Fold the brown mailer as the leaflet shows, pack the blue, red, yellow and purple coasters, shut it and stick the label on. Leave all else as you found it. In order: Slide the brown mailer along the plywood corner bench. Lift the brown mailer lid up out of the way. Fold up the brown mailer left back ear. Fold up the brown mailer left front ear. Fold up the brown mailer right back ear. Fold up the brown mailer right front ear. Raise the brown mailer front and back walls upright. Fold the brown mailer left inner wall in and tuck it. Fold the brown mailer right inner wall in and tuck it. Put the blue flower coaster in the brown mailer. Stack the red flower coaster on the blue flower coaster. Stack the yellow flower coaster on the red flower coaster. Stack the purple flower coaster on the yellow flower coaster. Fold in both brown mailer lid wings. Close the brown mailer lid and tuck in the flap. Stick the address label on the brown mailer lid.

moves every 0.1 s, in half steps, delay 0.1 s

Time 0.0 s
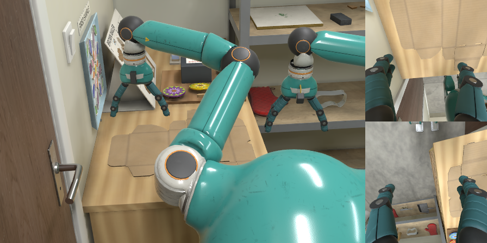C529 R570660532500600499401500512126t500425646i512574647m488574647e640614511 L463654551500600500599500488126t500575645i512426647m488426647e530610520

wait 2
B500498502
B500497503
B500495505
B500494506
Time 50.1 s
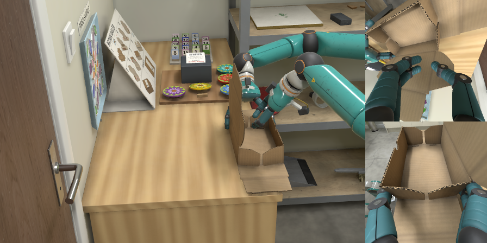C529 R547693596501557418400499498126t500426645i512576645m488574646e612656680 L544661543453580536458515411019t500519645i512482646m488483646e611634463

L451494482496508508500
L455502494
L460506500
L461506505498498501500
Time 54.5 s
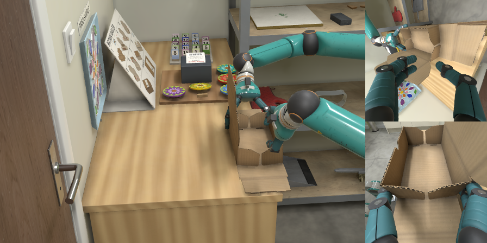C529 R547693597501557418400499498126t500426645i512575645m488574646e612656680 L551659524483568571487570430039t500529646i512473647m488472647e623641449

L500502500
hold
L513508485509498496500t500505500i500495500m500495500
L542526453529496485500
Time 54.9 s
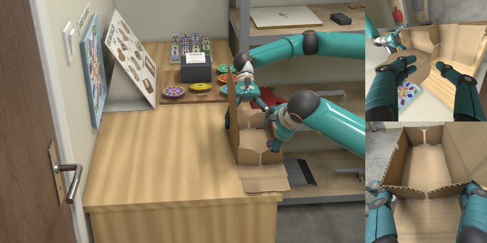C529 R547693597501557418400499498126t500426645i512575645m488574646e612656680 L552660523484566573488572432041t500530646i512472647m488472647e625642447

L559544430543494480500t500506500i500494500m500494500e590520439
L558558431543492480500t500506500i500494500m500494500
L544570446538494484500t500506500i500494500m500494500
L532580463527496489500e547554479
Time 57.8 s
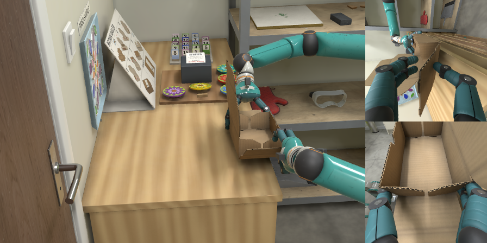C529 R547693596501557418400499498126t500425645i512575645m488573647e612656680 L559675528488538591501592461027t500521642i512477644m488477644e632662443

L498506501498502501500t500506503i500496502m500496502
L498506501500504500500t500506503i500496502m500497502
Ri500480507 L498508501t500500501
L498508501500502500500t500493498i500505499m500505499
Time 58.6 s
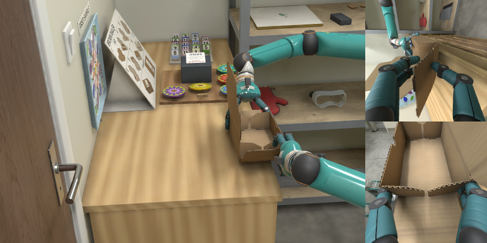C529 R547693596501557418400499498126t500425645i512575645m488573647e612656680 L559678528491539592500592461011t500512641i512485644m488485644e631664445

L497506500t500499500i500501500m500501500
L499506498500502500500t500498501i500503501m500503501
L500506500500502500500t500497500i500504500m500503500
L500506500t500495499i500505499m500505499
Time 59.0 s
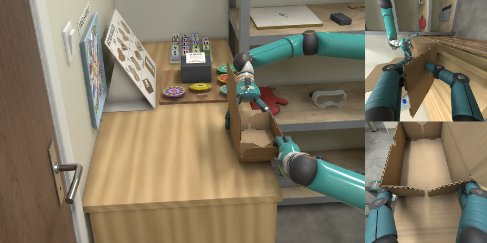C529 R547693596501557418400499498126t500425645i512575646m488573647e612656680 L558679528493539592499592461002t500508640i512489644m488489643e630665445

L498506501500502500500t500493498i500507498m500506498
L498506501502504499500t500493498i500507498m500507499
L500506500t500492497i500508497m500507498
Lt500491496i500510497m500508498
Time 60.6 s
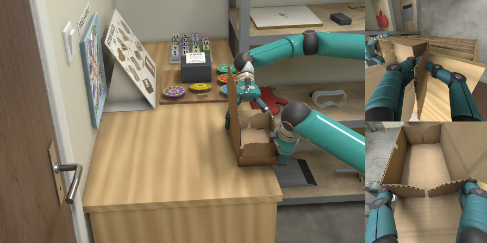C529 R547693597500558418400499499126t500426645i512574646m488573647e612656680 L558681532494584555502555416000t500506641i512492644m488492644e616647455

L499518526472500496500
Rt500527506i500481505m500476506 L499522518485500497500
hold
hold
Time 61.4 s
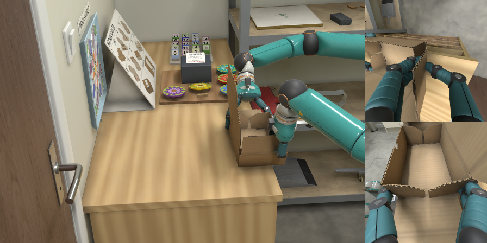C529 R547693597500558418400499499126t500427646i512574645m488574646e612656680 L557680535494593536503536407000t500505641i512491645m488491645e610643462

L500492520473498498500
L498492524473500498500
L498492527474500499500
L499496528474500499500e474472555
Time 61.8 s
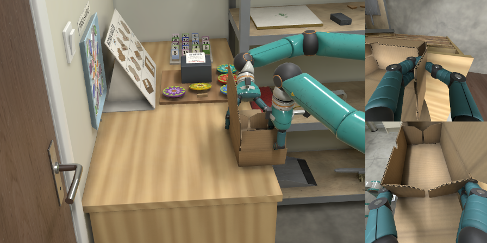C529 R547693597501558418400499499126t500427646i512574645m488574646e612656680 L558678539496598520504520402000t500505641i512491645m488491645e606639470

L498498527479500499500t500489495i500511496m500510496
L498498517487500500500t500496499i500504499m500504499
Lt500501500i500499500m500499500
L500502503500500500500t500502500i500498500m500498500
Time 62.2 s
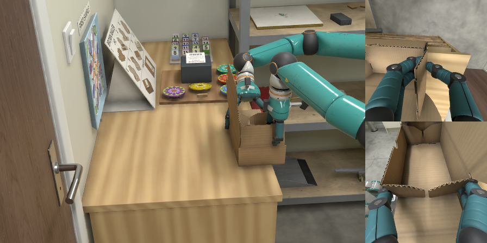C529 R547693597501558418400499499126t500427646i512574645m488574646e612656680 L557677543496600506505507400000t500507642i512491646m488491646e601635480

Lt500503499i500496499m500496499
Lt500503500i500495500m500495500
Lt500508502i500493501m500493501
Lt500510503i500494501m500494501
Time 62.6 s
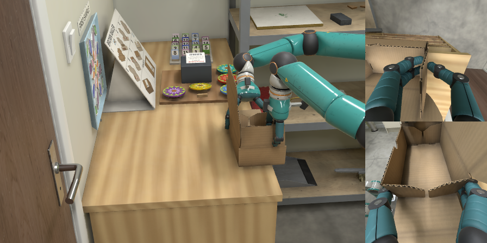C529 R547693597501558418400499498126t500427646i512574645m488574646e612656680 L557677543496600507505507400009t500512643i512486645m488486645e601635480

Lt500511503
Lt500509503i500497501m500497501
L499498496503500500500t500509502i500496501m500496501
L500484480518500501500t500506501
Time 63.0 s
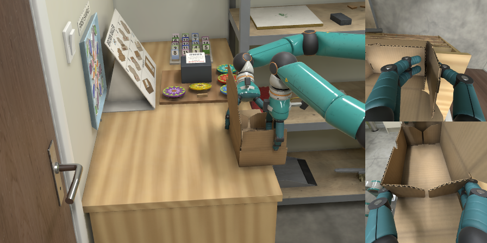C529 R547693597501557418400499498126t500427645i512574646m488574646e612656680 L557677543496600508505508400027t500525647i512481647m488481647e601635479

L499468463536502501500t500505500i500496500m500496500
L498464451543502500500t500502499
L498470448546502500500t500502499i500496500m500496500
L496476442546502500500t500499499
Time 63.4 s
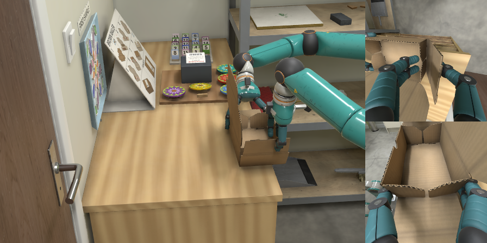C529 R547693597501557418400499498126t500426645i512574646m488573646e612656680 L557670534495593537503537407036t500530646i512477647m488477647e610638463

L494480436544502502500i500496500m500496500
L493488435543502507500
L493496435541502511500t500500499i500497500m500497500e561524441
Ri500482506m500473507 L493508435539504518500e564526446
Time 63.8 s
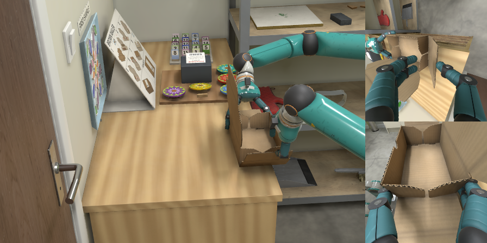C529 R547693597501557418400499498126t500426645i512574646m488573646e612656680 L556667522492578562500562421038t500529646i512474647m488474647e620643452

L494514439534504522500m500498500e559526455
L495512461521502514500
Lt500500501
hold
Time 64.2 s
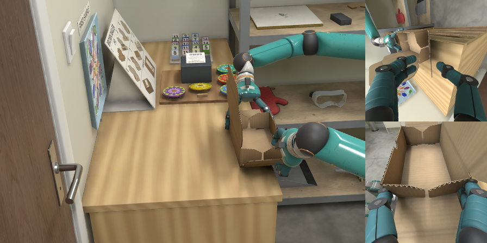C529 R547693597501557418400499498126t500426645i512574646m488574647e612656680 L555668512485563576490576435040t500530645i512473647m488472647e631648442

hold
Rt500520506i500487505m500480506 L508526487500498500500
Rt500506502i500496502m500493502 L512550473502496499500
Rt500499500i500501500m500501500 L514558469498496497500
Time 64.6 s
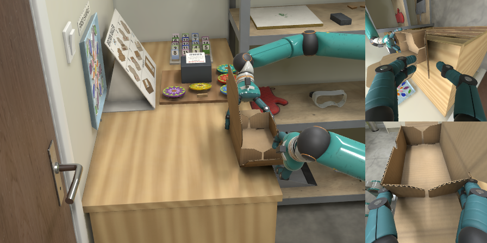C529 R547693597501557418400499498126t500426645i512576645m488574647e612656680 L556674509484563576491576435040t500530646i512472647m488472647e634649440

Rt500499500m500501499 L510556480493498498500
L502546516496500498500
L494532552502502499500e480518513
L487508565506502501500e473516518
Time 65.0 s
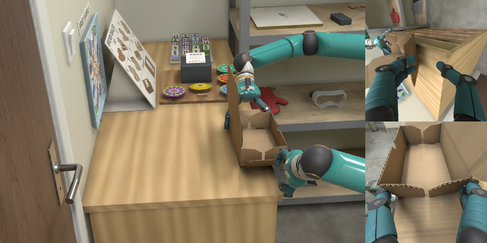C529 R547693597501557418400499498126t500422644i512578644m488576645e612656680 L557683510485565574493574434040t500530646i512473647m488472647e636652440

Rt500504502i500497502 L486488561507500500500e470510520
Rt500505502i500496502m500498501 L486480558503500500500
L488478557
Rt500506503i500494503 L492482552497500500500
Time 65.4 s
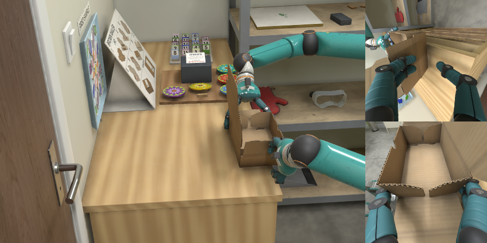C529 R547693597501557418400499498126t500422644i512579644m488576645e612656680 L554681523485563577492576436040t500530646i512473647m488472647e629654444

Rt500509504i500492503m500495502 L494488545494498499500t500499500m500501500
Rt500510504i500491503m500494502 L497494540
Rt500509503m500495502 L499498536t500498500i500501500
Rt500507503i500493503m500495502 L501500534503500500500t500495499i500504499m500503499
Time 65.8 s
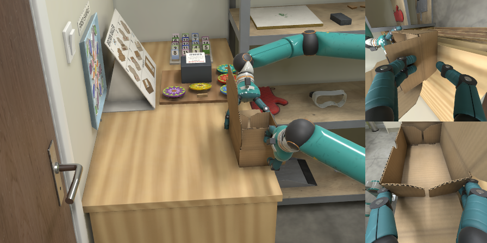C529 R547693597501557418400499498126t500425645i512576645m488575646e612656680 L553678534485564575493575434038t500529646i512473647m488473647e622654449

Rt500507503i500493503m500494502 L499502536t500498500i500501500m500501500
Rt500508503i500492503m500493502 L498506537494500499500e481494517
Rt500508503 L499512536482498499500t500502500i500495502m500498501e473478523
Rt500506503i500493503m500496502 L500514533463496498500t500501500i500493503
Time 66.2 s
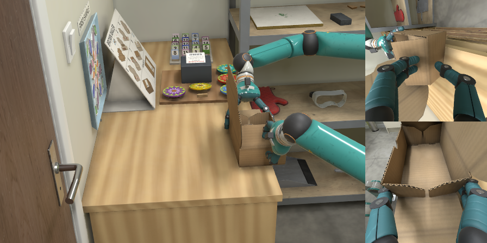C529 R547693597501557418400499498126t500425645i512576645m488575646e612656680 L553679541484568572493572431033t500527646i512478645m488475647e619652453

Rt500505502i500495502m500497501 L501516527449492496500i500493503
Rt500504501i500496502m500498501 L499520521442490496500i500493502
Rm500496501 L498524514438490497500i500498501m500501500
Rt500505502i500494503m500495502 L499528508440490498500t500496499i500505499m500503499
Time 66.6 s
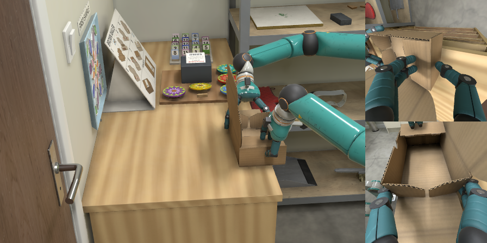C529 R547693597501557418400499498126t500425645i512577645m488575646e612656680 L553683545483591538500539408038t500527646i512470647m488474647e608643466

Ri500493503 L499530506443490498500t500494498i500509498m500505499
Rt500504502i500494502m500497501 L498532504448492497500m500504499
Rt500503501i500495502m500498501 L497530502450492498500t500496499e466478581
Rt500502501i500496502m500499501 L500526503456492498500m500502500e475482572
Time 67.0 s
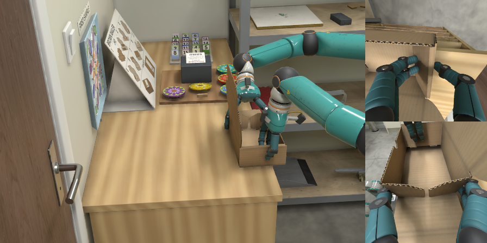C529 R547693597501557418400499498126t500424645i512577645m488575646e612656680 L553689546484599500507501400028t500522644i512477645m488478646e600638482

Ri500497502 L501518502468494501500t500498500i500503500m500502500e483492553
Rt500504501i500495502m500497501 L502510499485498504500t500497500i500503500m500503500e495498519
Rt500505502i500494502m500496501 L502506496499500506500t500496500i500504500m500503500e504498489
Rt500505502i500494502m500497501 L502504493512504509500t500495499i500504500m500504499
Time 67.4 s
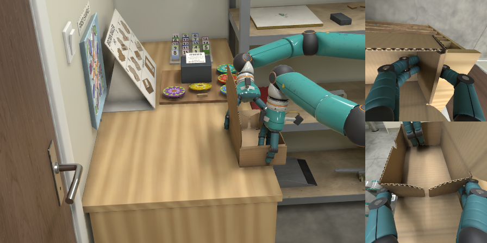C529 R547693597501557418400499498126t500424644i512577645m488575646e612656680 L553692545482597486509488401024t500520644i512479645m488480646e598636488

Rt500504502i500495502m500498501 L503502490521506511500t500494498i500505499m500505499
Rm500497501 L503502488528506511500t500493498i500506499m500506499
Rt500508503i500493503m500494502 L502500489530508510500i500507498m500506498
L501498492530508510500t500494499i500508498m500507498
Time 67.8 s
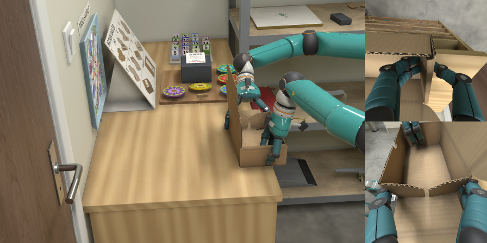C529 R547693596501557418400499498126t500423644i512577645m488575646e612656680 L553692544475597503506504400016t500515643i512482646m488483645e601638478

L501496492530508510500t500495499i500508498m500507498
Rt500506502i500494502m500496501 L501496492526508508500t500494498i500508498m500507498
Rt500504502i500495502m500498501 L501496494522506506500t500494498i500508498m500507498
Rt500503502i500496502m500499501 L499496496518506504500t500494498i500507498m500508498
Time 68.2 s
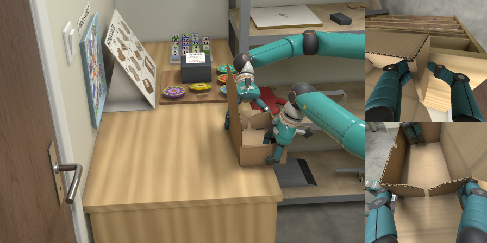C529 R547693596501557418400499498126t500424645i512576645m488574646e612656680 L553691542469591526498526404006t500511642i512488645m488488644e609643464

Rt500503501i500498501 L499498496517506502500t500493498i500507498
Rt500503501m500499500 L500496497517506499500t500492498i500509497m500510497
Rt500504502i500496502m500497501 L500498497513504500500t500492497
Rm500498501 L498502501494498499500t500492497i500511496m500511496
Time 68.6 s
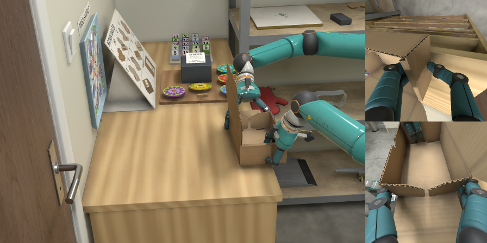C529 R547693596501557418400499498126t500423644i512577645m488575646e612656680 L553690542469588537494537407005t500510642i512487645m488487646e613645459

L499508506473492498500t500491497m500512495
Rt500506502i500495502m500497501 L500508507463488498500
Rt500505502 L499508506464488499500t500488495i500512495m500512495
Rt500504501m500498500 L498504501477492500500t500489495i500510496m500510496
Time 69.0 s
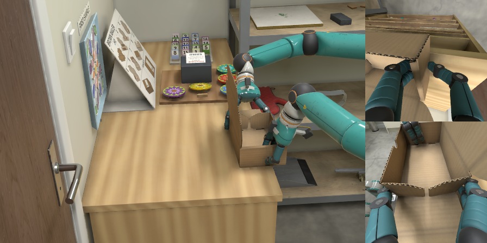C529 R547693597501557418400499498126t500424645i512577645m488575646e612656680 L553692543468594514502515401004t500511643i512489645m488489645e606641469

Ri500496502m500498501 Lt500487494i500511496m500511496
Rt500504502i500495502m500497501 Lt500485493i500512495m500512495
Lt500483491i500514494m500514494
hold
Lt500483491i500515494m500515493
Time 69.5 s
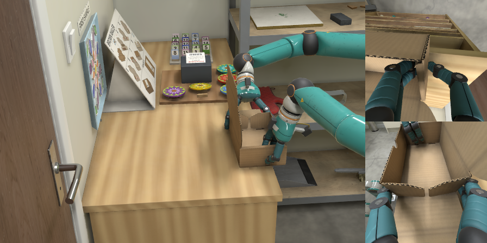C529 R547693597501557418400499498126t500423645i512577645m488575646e612656680 L553692543468594510503512401004t500510644i512489645m488489645e605641471

Rt500503501i500497501m500499500 Lt500491496i500508497m500508497
Lt500500501i500500501m500500501
Ri500498501m500500501 Lt500502500i500498500m500498500
Rt500502501 Lt500503500i500497500m500497500
Rm500499501
Rt500505502i500494502m500495501
Rm500496501
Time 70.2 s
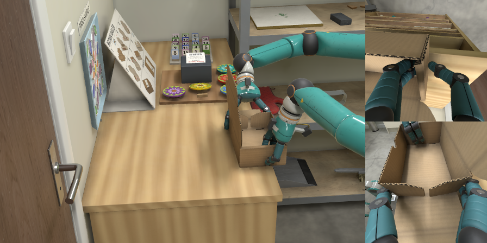C529 R547693597501557418400499498126t500422644i512578645m488576646e612656680 L553692543468594510503512401011t500513644i512485646m488486646e605641471

hold
Rt500507503i500494503m500496502 Li500501499
Rt500511504i500491504m500493503 Lm500501499
Rt500512504m500492503
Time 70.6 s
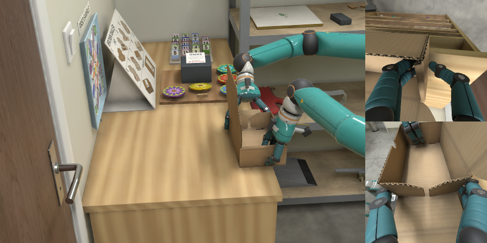C529 R547693597501557418400499498126t500423645i512577645m488575646e612656680 L553692542468594510503512401012t500514644i512485645m488485646e605641471

Rt500510503m500493502
Rt500506503i500493503m500495502
Rt500504502i500494502m500497501 Lt500505500i500497500m500496500
Rt500503502i500495502m500498501 Lt500506501i500495501m500495501
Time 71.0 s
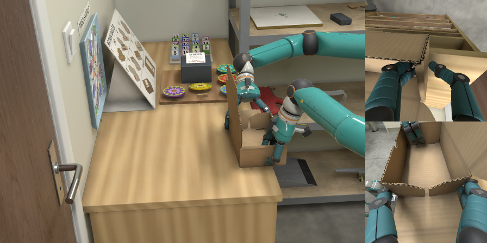C529 R547693597501557418400499498126t500424645i512577645m488575646e612656680 L553692542468594510503512401012t500514644i512485645m488485645e605641471

Rt500503501i500496501m500499500 Lt500506501i500494501m500494501
Lt500504501i500496501m500495501
Li500497501m500496501
Rt500505502i500495502m500496501 Lt500502501i500499501m500499501
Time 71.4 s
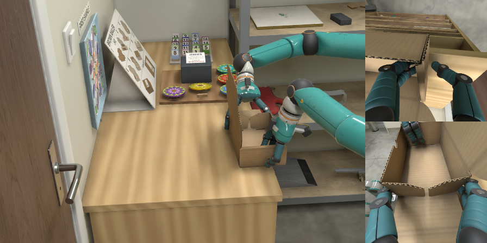C529 R547693596501557418400499498126t500423645i512576645m488575646e612656680 L553692542468594510503512401025t500520645i512478646m488479646e605641471

Rt500508503i500493503m500494502 Lm500501501
Rt500510504i500492504m500493503 Li500501500m500502500
Rt500508503i500493503m500495502 Li500502500
Rt500505502i500495502m500497501 Lt500495500i500501500
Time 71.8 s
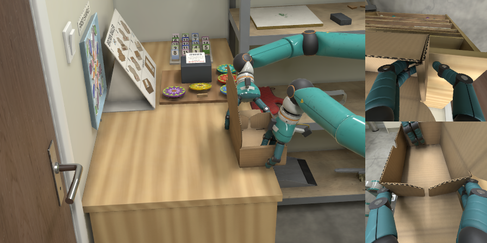C529 R547693597501557418400499498126t500425645i512576645m488574646e612656680 L553692542468594510503512401028t500522646i512476647m488478647e605641471

Rt500503501m500498501 L500500500503502500500
Rt500502501i500496501m500499500 L500498500506502501500t500495500
Ri500497501 L500498497507502500500t500495500
Ri500498501m500499500 L500496497510504500500t500495500
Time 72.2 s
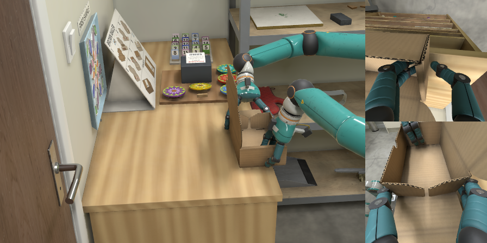C529 R547693596501557418400499498126t500423645i512576645m488575646e612656680 L553692542468594513502514401022t500517646i512476647m488478647e606642469

L500496497516504501500t500495500i500501499e515500476
L500494497518506501500t500495500
L500494497520508503500t500499499i500503499
L500494497521508501500t500492496i500510498m500509498
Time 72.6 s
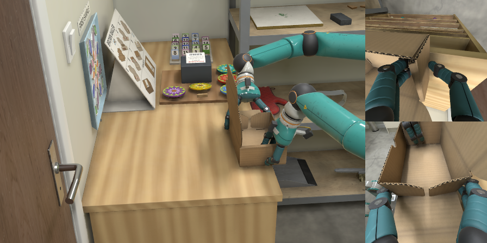C529 R547693597501557418400499498126t500422644i512578645m488575645e612656680 L553691542468592525498526403018t500512646i512476647m488478647e610643463

Rm500499501 L500496497523508500500t500483491i500516495m500516495
L499500498510502500500t500478488i500519493m500519492
Rt500503502 L501506504486496498500i500513495m500514494
Rt500506503i500494503m500496502 L499506508469490499500t500482491i500512496m500514495
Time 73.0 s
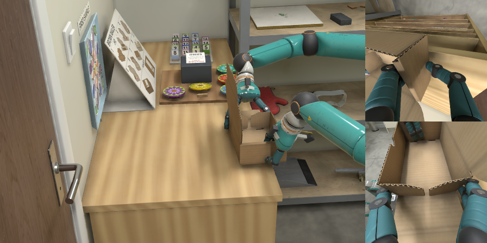C529 R547693597501557418400499498126t500422644i512578645m488576646e612656680 L553691541469589534495534406005t500507643i512484645m488485645e611644461

Rt500509503i500492503m500494502 L499508508462488499500
L500506507469490499500
Rt500508503i500493503m500496502 Lt500481490i500510497
Rm500496502
